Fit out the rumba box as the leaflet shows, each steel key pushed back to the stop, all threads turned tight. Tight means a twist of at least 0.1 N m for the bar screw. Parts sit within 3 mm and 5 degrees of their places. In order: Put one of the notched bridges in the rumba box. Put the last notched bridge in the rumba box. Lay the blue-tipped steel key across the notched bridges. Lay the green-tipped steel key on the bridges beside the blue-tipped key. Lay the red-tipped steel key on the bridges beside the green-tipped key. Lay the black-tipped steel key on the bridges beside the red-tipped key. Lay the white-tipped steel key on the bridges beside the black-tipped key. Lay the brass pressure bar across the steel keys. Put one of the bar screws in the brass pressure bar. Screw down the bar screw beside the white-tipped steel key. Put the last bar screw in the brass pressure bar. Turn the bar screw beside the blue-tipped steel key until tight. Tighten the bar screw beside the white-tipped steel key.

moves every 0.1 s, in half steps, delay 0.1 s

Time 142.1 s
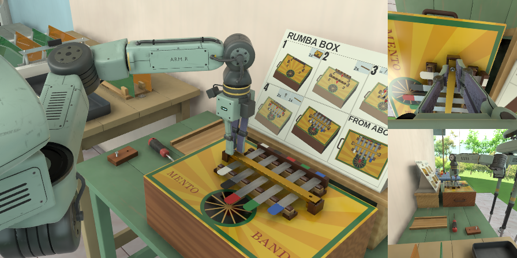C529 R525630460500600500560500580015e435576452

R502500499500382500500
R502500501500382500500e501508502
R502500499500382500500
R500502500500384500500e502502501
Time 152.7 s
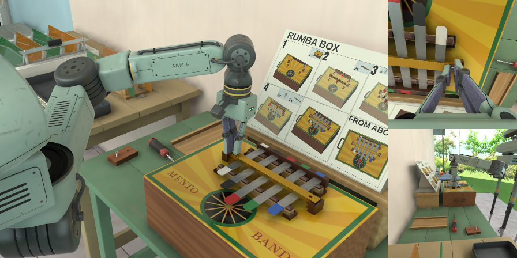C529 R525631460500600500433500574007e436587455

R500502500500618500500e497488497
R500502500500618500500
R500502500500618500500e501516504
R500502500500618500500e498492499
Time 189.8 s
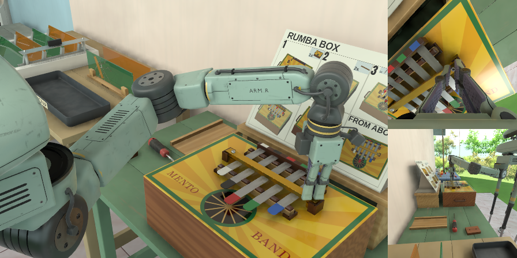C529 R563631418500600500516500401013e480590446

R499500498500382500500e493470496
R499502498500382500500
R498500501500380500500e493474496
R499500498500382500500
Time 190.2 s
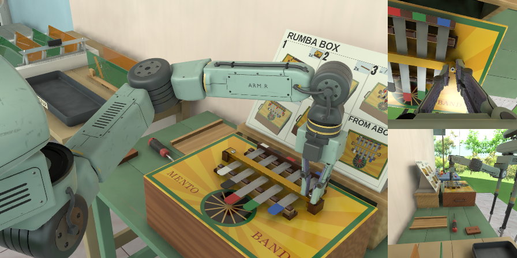C529 R563631417500600500585500447015e479583445

R499500498500382500500
R499500498500382500500
R500500500500382500500
R500500500500384500500e498476492
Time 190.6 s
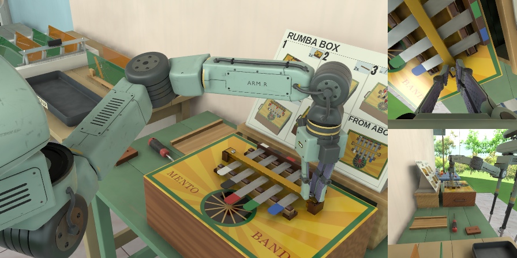C529 R563631417500600500595500530015e478579445

R502500499500380500500
R502500499500380500500
R502500499500380500500e502500499
R500500500500382500500
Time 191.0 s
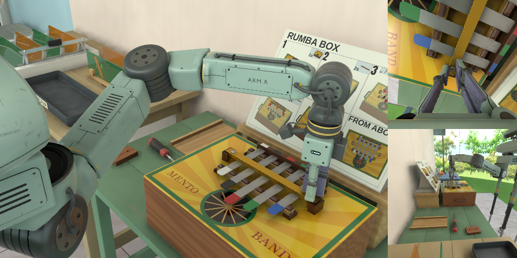C529 R563631417500600501538500593015e477575443

R500500500500384500500
R500500500500382500500e503510503
R502500499500382500500
R502502501498384501500
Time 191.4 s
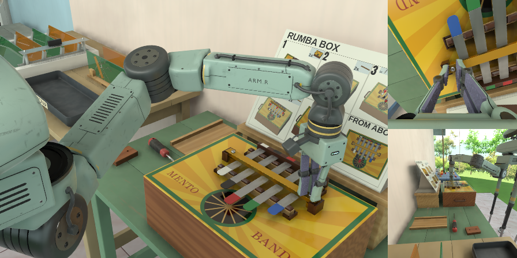C529 R563631417500600500454500589015e477576443

R501500502500382500500e500502500
R501500502500382500500
R501502502500382500500e500500500
R501500502500382500500e500500500
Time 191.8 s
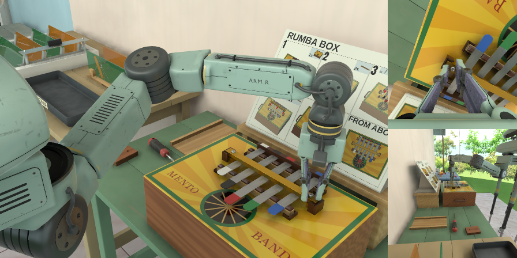C529 R564631417500600500403500523015e478576443

R500500500500382500500
R500500500500384500500
R498500501500396500500
R498500501500418500500e496478493
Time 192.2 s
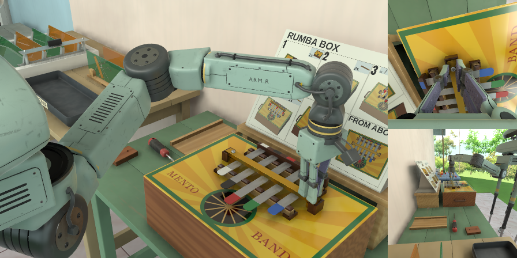C529 R564631417500600500419500442015e477575443

R501500502500452500500
R500500500
hold
hold
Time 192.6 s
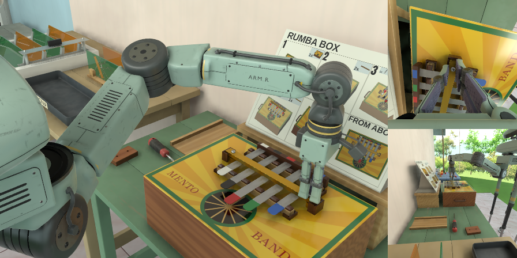C529 R564631417500600500439500420015e477572442

R500500500500532500485
R500500500500568500500
R502500499500596500500e504522507
R502502499500608500500
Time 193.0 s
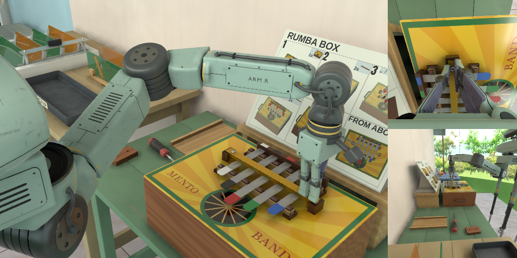C529 R564631417500600500417500444008e477574443

R502502499500616500500e504524507
R499502498500618500500
R499502498500618500500e504526507
R499502498500618500500
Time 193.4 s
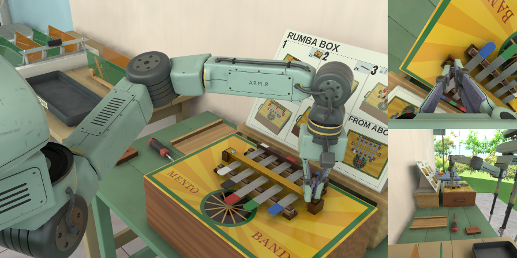C529 R564631417500600500403500525007e478579444

R499502498500618500500e504522505
R500502500500618500500
R498502501498616501500e503518503
R498502501500618500500
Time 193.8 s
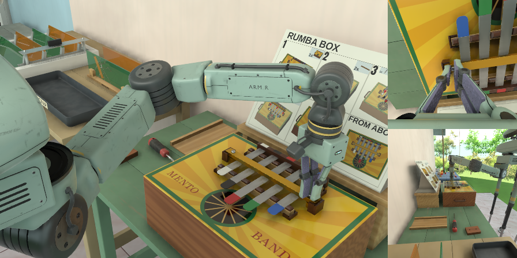C529 R564631417500600500457500590007e479584446

R498502501500618500500e503518503
R500502500500618500500
R500502500500620500500e506514500
R500502500500620500500e498492499
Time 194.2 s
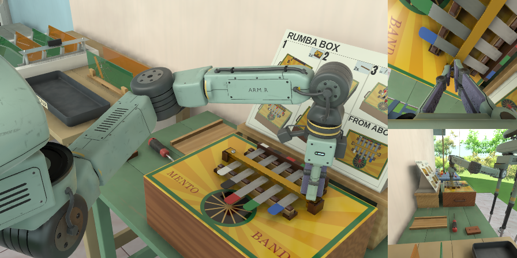C529 R563631417500600500540500592006e480588446

R501502502500620500500e496486499
R501502502500618500500
R501502502500620500500e504512501
R501502502500620500500e496500501
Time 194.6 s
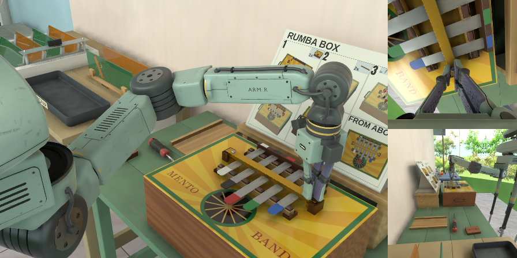C529 R563631417500600500596500528006e480588446

R501502502500616500500e496488499
R501502502500618500500e496498501
R501502502500618500500
R500502500500618500500e502514501
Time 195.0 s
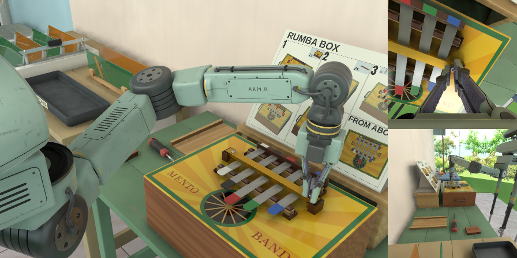C529 R563631417500600500584500445006e480587446

R502502499500618500500e496490499
R502502499500616500500e494488500
R500502500500604500500
R500502500500582500500e501510502
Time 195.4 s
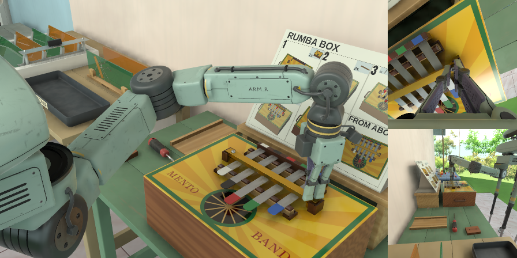C529 R563631417500600500514500401006e480587446

R500502500500548500500
hold
hold
R500502500500500500500
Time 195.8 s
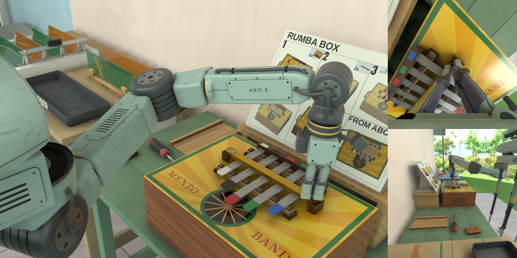C529 R563631417500600500484500401006e480589446

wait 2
R500500500500466500510
R498500501500432500509e496488499
R498500499500406500500
R499500496500392500500e495482497
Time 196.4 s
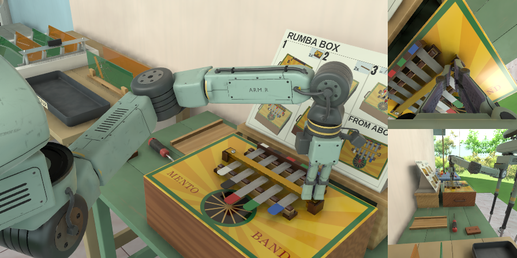C529 R563631418500600500508500400009e480588446

R501502496498382501500
R499500498500382500500e495480497
R500500500500380500500e493474496
R500500500500382500500
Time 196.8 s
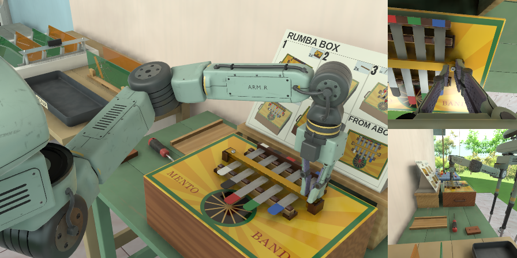C529 R563631417500600500579500438014e479584446

R499500498500382500500e494478495
R501502498500380500500e494472494
R502502499500382500500
R500502500500380500500e494474494
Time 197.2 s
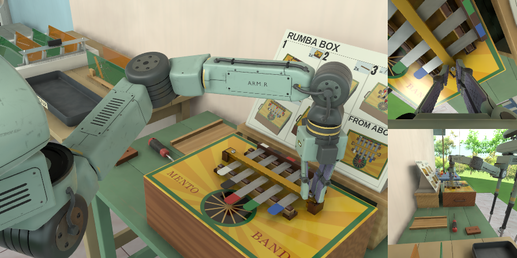C529 R563631417500600500598500519015e478579444

R500502500500382500500e497488497
R500502500500380500500
R502502499500382500500
R500502500498380501500e503510503
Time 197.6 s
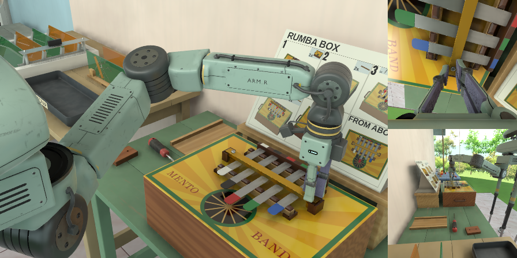C529 R563631417500600500548500588016e477575443

R502502499498382501500
R502502501500384500500
R502502499500382500500e502502499
R500502500500378500500
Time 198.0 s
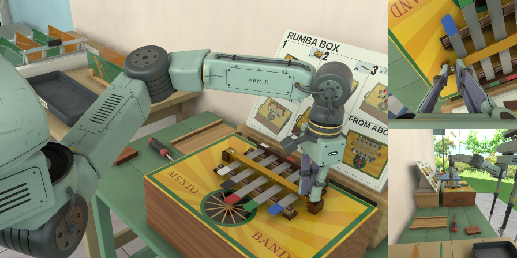C529 R564631417500600500465500593015e477575443

R501502502500382500500e500500500
R500502500500382500500e501504502
R500502500500382500500
R501502502500382500500e501506502
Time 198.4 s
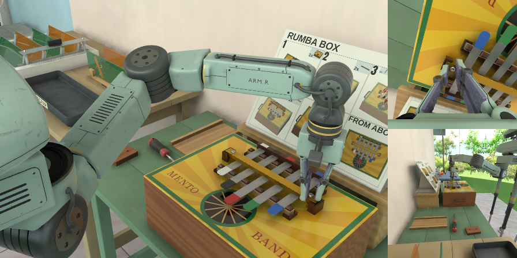C529 R564631417500600500405500532015e478576443

R501502502500380500500
R501502502500386500500
R500502500500398500500
R500502500500416500500e496478493
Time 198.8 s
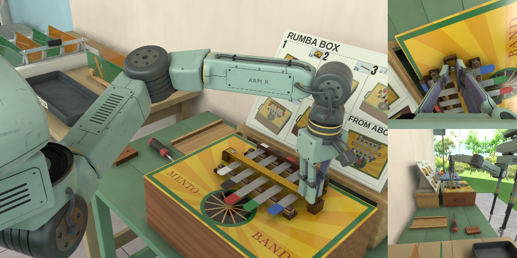C529 R564631417500600500414500450015e477575443

R500502500500452500500
hold
hold
hold
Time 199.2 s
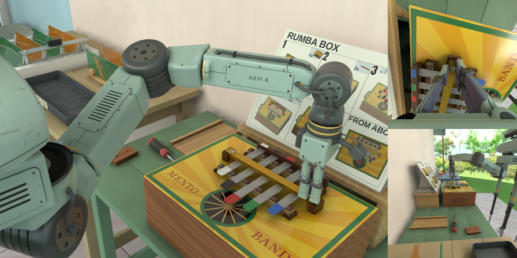C529 R563631417500600500441500420016e477572442

R501500502
R501498502
hold
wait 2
R502498499500532500485
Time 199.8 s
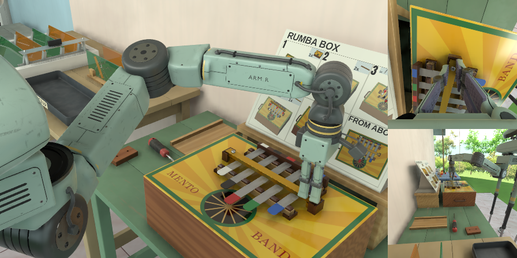C529 R563631417500600500440500420016e477572442

R502500499500568500500
R502502499499594498500e503526510
R500502500500610500500
R500500500500614500500e504524507
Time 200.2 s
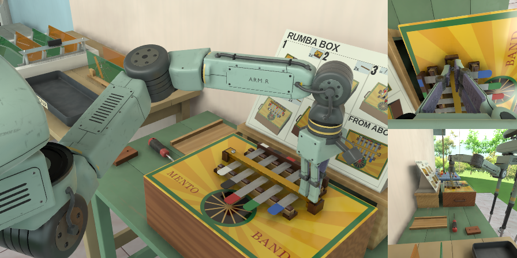C529 R564631417500600500412500452008e477576443

R500500500500620500500
R500500500500618500500e504522505
R500500500500616500500
R500500500500618500500e504522505
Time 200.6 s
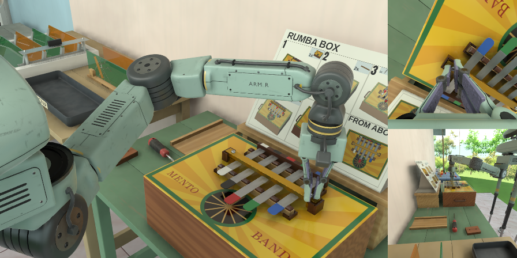C529 R564631417500600500406500535006e479581445

R500500500500618500500
R500500500500620500500e503518503
R501500502500618500500
R501500502499618498500e499518504
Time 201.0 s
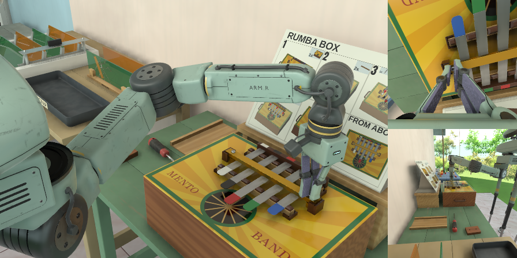C529 R563631417500600500466500594006e480586446

R501500502499618498500
R501500502500620500500e498492499
R501500502500616500500e495480497
R501500502499618498500
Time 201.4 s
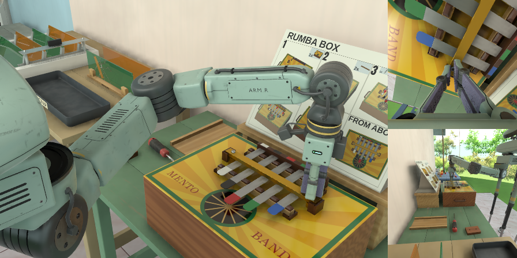C529 R563631417500600500550500587006e480588446

R501500502501620498500e503516503
R501500502501620498500e502500499
R501500502500618500500e495482497
R502500501500618500500
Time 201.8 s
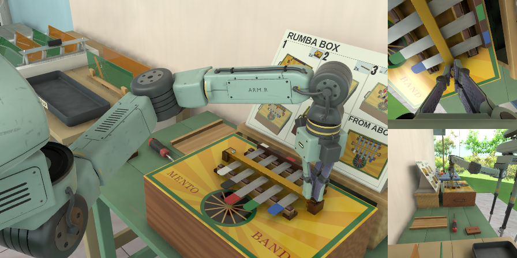C529 R563631417500600500598500517006e480588446

R502500501500620500500e502510501
R502500499499618498500e501508502
R502500499499618498500e496488499
R502500499500618500500e498490499
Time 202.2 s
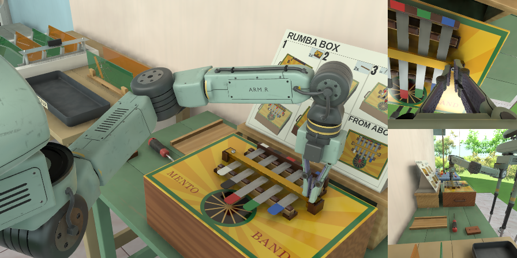C529 R563631417500600500577500436006e480588446

R500500500500616500500
R500500500500602500500e504512501
R500500500500582500500
R500500500500548500500
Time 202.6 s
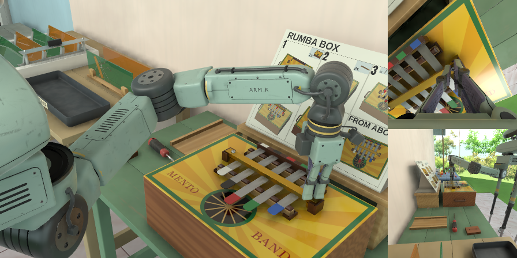C529 R564631417500600500505500400006e480589446

hold
hold
hold
R498500501500468500510e494494502
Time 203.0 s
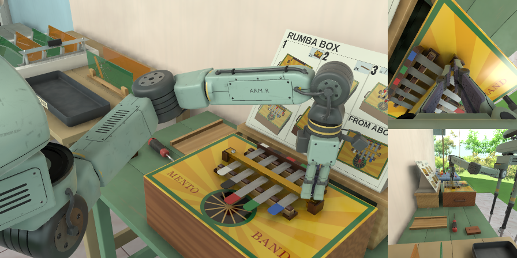C529 R564631417500600500484500401006e480590446

R498498501500432500509
R498498499500406500500e492486500
R499500496500390500500e493480498
R499500498500384500500
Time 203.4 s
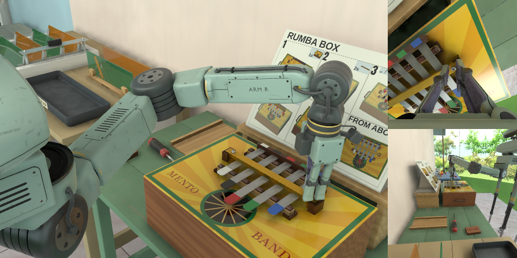C529 R563631417500600500526500403015e480588446

R500500500500382500500e495480497
R500500500500382500500
R499500498500382500500e494476495
R499500498500382500500
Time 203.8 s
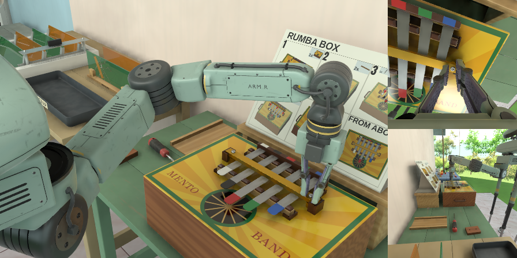C529 R563631417500600500590500456015e479584446

R500500500500380500500e494472494
R500500500500380500500
R500500500500380500500e494472494
R500500500500382500500
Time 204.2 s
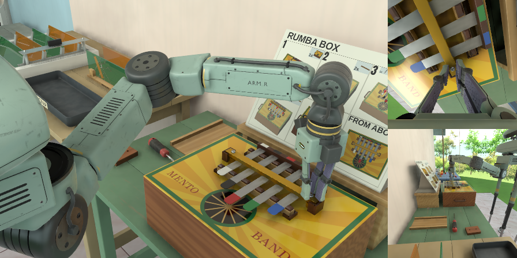C529 R563631417500600501591500541015e478578444

R500500500500382500500e499494498
R502500499500382500500
R502500499500384500500
R502500499500382500500e501506502
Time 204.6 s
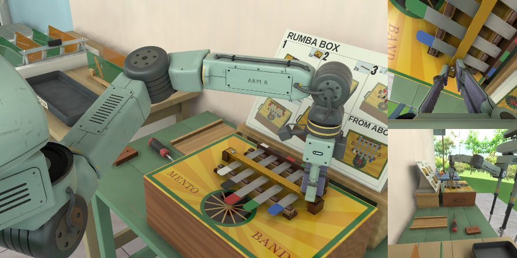C529 R563631417500600500528500596015e477576444

R502500499500380500500
R502502499500380500500
R500500500500380500500e498502501
R501500502500380500500
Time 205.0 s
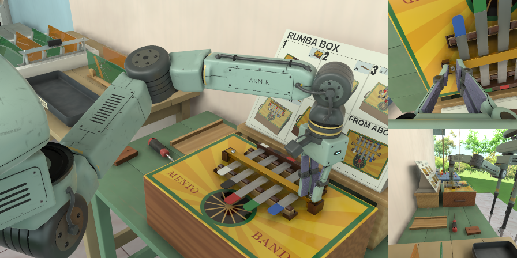C529 R564631417500600500445499583015e478575443

R501502502500382500500e498500501
R501500502500384500500e498498501
R501500502500382500500
R501500502500382500500e501506502
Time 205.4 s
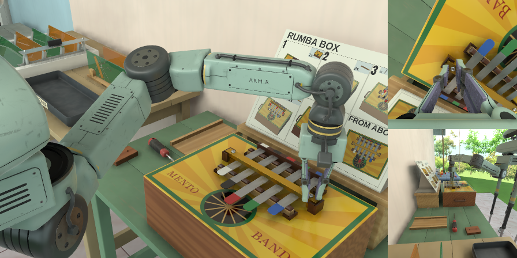C529 R564631417500600500401500511015e478575443

R500500500500382500500
R500502500500396500500
R498500501500418500500
R500500500500452500500
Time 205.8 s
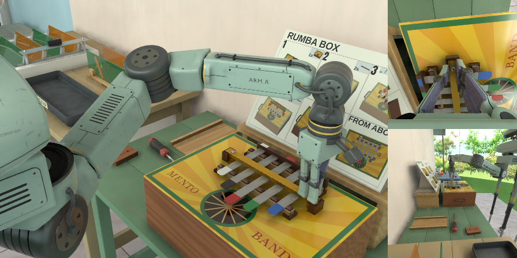C529 R564631417500600500424500435015e477575443

hold
R500500500
hold
R500500500500506500485
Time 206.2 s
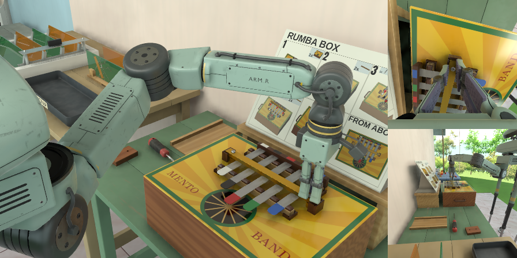C529 R564631417500600500440500420015e477574443

R500500500500532500500
R500500500500564500500e501510504
R499500498500592500500
R500500500500608500500
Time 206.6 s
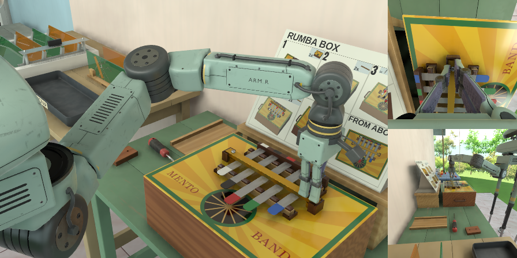C529 R564631417500600500423500436009e477575443

R499500498500616500500e504526507
R499500498500620500500
R499500498500618500500e504520505
R499500498498616501500
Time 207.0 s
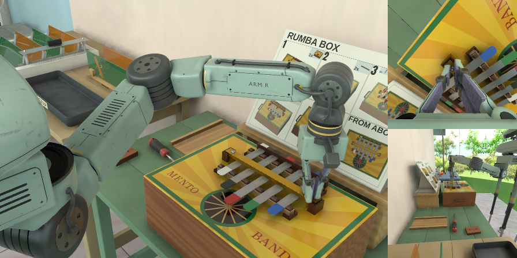C529 R564631417500600501401500515007e479581445

R498500499500620500500e504522505
R498500499500618500500
R498500501500620500500e501518504
R498500501498618501500
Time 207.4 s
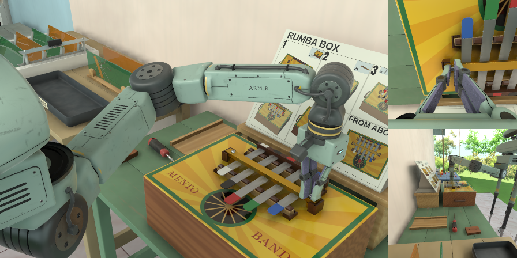C529 R564631417500600501447499585007e480586446

R498500501498616501500e502514501
R498500501500620500500e502502499
R498500501500618500500e496486499
R498500501500620500500
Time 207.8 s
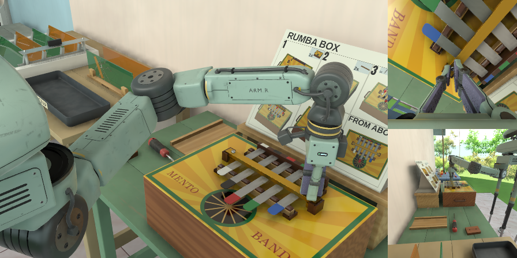C529 R563631417500600500530500595007e480588446

R498500501500620500500e499510502
R499500502500618500500e499512502
R499500502500620500500e496488499
R501498502500618500500e494488500
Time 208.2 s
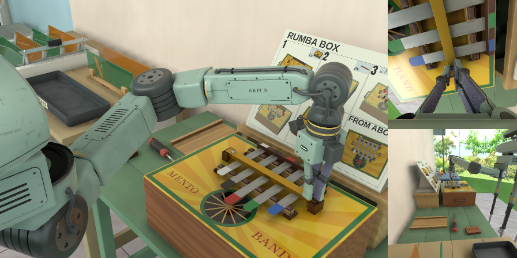C529 R563631417500600500593500538007e480589446

R501498502500620500500e500502500
R501498502500620500500
R501498502500618500500e498492499
R500498500500618500500e494484500
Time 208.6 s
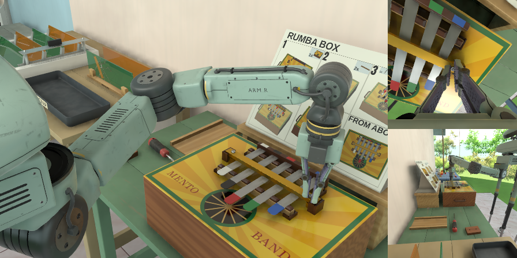C529 R563631417500600500588500453007e480589446

R500498500500620500500e498498501
R500498500500612500500e502510501
R500498500500580500500
R500498500500546500500
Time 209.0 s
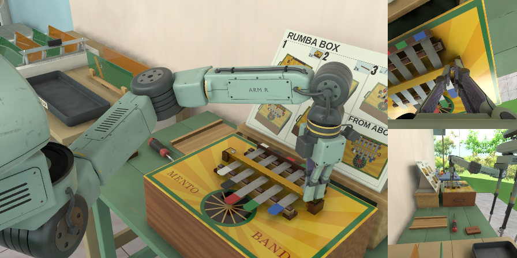C529 R563631417500600500523500403007e480588446

R500498500500532500500
R500498500500528500500
R500498500499526498500
R500500500500498500500
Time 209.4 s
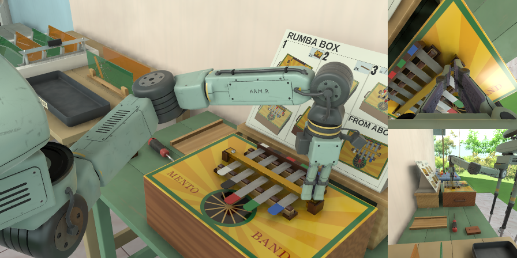C529 R563631417500600500495500400007e481590446

hold
hold
hold
hold
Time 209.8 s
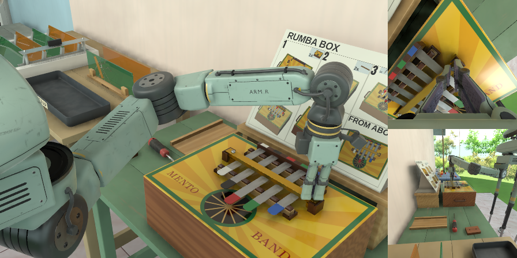C529 R563631417500600500496500400007e481591446

R500500500500500500510
R500500500500500500508
hold
hold
hold
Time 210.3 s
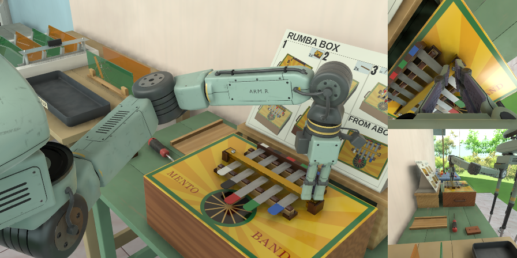C529 R563631418500600500496500400014e480590446

R499486496
R499468496500498500500
R493452504500486500500e492456494
R488452514500470500500e479438494
